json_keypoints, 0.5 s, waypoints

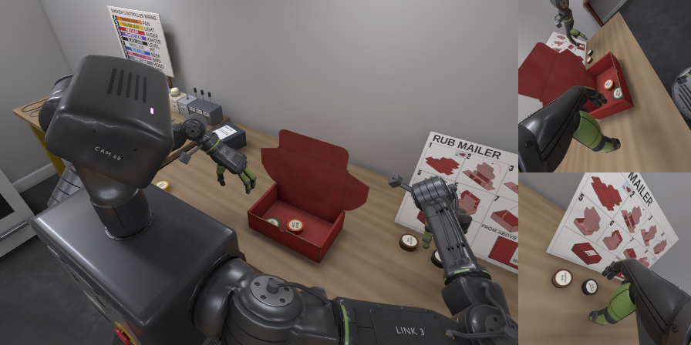R 574 -379 124, -6 -12 -99, 94 -35 -1, 76, tips 15 1 125, 23 92 126, 7 92 126, -10 40 66, -21 39 59. L 423 175 142, 9 2 -100, -26 97 0, 75, tips 15 -2 124, 24 -92 125, 6 -92 125, -10 -40 66, -21 -39 60. Base. Camera -102 -349 797, 60 49 -64, 59 -80 -6
{"right": {"points": [580.7, -364.5, 242.8, 529.2, -362.1, 124.3, 618.7, -395.8, 123.4], "thumb": [15.4, 1.3, 124.5], "index": [23.5, 92.1, 125.6], "middle": [6.8, 92.0, 125.5], "ring": [-10.2, 40.4, 65.7], "little": [-21.1, 38.7, 59.5]}, "left": {"points": [412.8, 172.5, 261.1, 410.8, 221.0, 141.5, 435.4, 129.3, 141.6], "thumb": [15.5, -1.6, 124.4], "index": [23.8, -91.6, 125.1], "middle": [5.9, -91.6, 125.4], "ring": [-9.8, -40.3, 65.7], "little": [-21.4, -38.8, 59.7]}, "base": [0.0, 0.0, 0.000]}

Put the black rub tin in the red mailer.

{"right": {"points": [616.1, -397.2, 185.2, 569.0, -380.1, 66.1, 642.9, -441.1, 66.6], "thumb": [15.4, 0.8, 124.4], "middle": [6.8, 92.1, 125.6], "ring": [-10.3, 40.5, 65.9], "little": [-20.7, 38.8, 59.4]}, "left": {"points": [406.9, 214.0, 266.3, 402.4, 263.4, 147.2, 434.2, 173.8, 146.7], "thumb": [15.5, -1.9, 124.5], "index": [23.7, -91.8, 125.1], "middle": [5.9, -91.6, 125.5], "ring": [-9.8, -40.6, 65.8], "little": [-20.8, -39.3, 59.9]}, "base": [0.0, -0.1, 0.000]}
